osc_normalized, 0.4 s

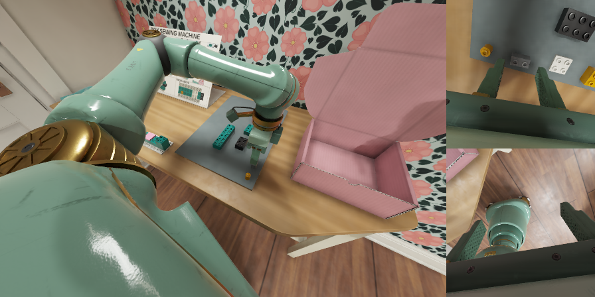R 457 -227 229, 0 0 -100, 0 -100 0, 110. L 428 207 64, -1 0 -100, 92 40 -1, 46. Base. Head 49 49. Camera 161 59 420, 43 50 -75, 75 -66 0

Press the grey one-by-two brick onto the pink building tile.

[0.000, 0.000, 0.000, 0.000, 0.000, 0.000, -1.00, 0.000, -0.003, -0.185, -0.004, -0.014, -0.007, 0.16, 0.000, 0.000, 0.000, 0.000, 0.000]
